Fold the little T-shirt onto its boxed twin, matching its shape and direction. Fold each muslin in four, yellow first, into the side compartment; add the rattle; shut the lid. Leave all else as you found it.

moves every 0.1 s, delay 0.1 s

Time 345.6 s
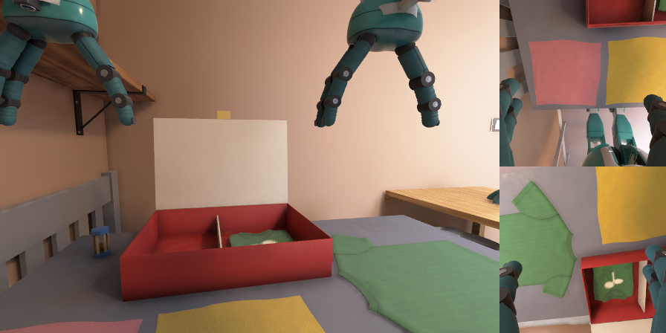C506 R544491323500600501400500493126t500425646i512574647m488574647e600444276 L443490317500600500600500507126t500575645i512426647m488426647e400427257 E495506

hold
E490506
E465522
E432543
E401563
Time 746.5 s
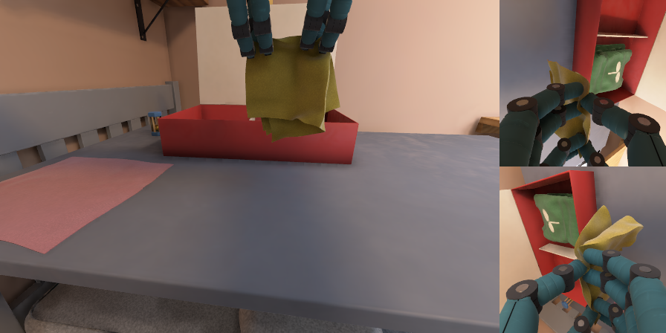C522 R521490330500578563481561423000t500496642i512509645m488506644e591428276 L502490331519580557506441580000t500506643i512493645m488494645e422470309 E508522

L500499500t500485492i500513494m500513494
Lt500483490i500515493m500514493
hold
hold
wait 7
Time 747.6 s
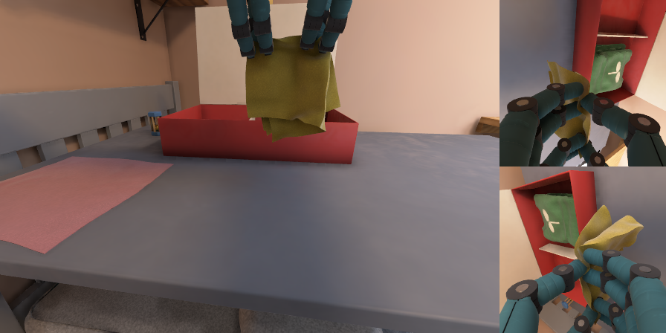C522 R522489329500578563482562423000t500496642i512509645m488506644e592427275 L502489329518580558505441580000t500506643i512493645m488494645e423469307 E508522

hold
hold
hold
hold
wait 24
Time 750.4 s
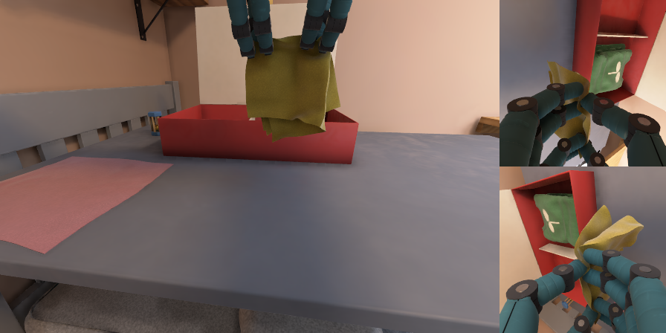C522 R522489329500578563482562423000t500496642i512509645m488506644e592427275 L502489329518580558505441580000t500506643i512493645m488494645e423469307 E508522

hold
hold
hold
hold
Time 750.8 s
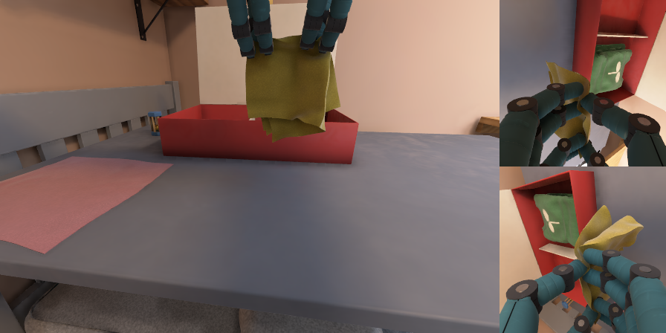C522 R522489329500578563482562423000t500496642i512509645m488506644e592427275 L502489329518580558505441580000t500506643i512493645m488494645e422469307 E508522

hold
hold
hold
hold
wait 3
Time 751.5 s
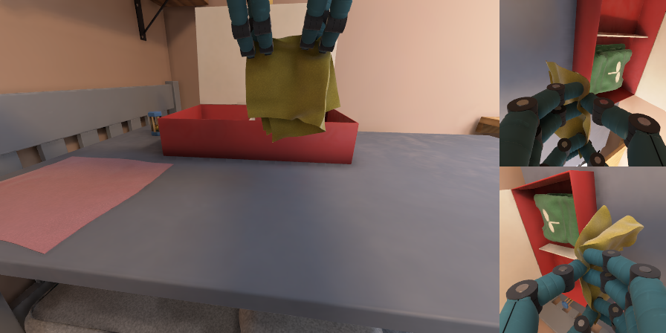C522 R522489329500578563482562423000t500496642i512509645m488506644e592427275 L502489329518580558505441580000t500506643i512493645m488494645e422469307 E508522

hold
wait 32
R501498502501500500500 L500497502501500500500
R501495504502500500500 L500494504503499499500e498493500
R501493505503500500500 L500492506504499499500e496487499
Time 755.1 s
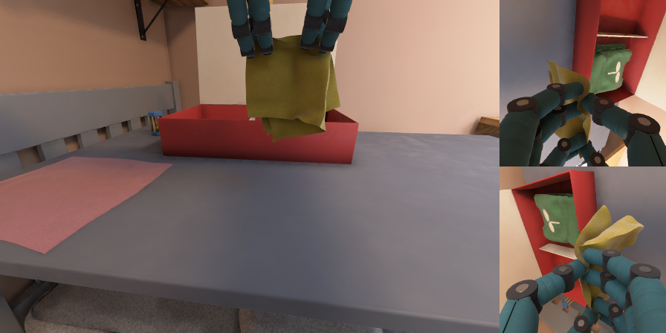C522 R522488329500577563482562424000t500496642i512509645m488506644e592427275 L502488330518579558505440580000t500506643i512493645m488494645e422468307 E508522

R501492506504500500500 L500490506505499499500e497487499
R502490506505501500500 L500488507505499499500e498491500
R502491507504501499500 L500489508505499499500e499494500
R502491507504501499500 L500488508505499499500
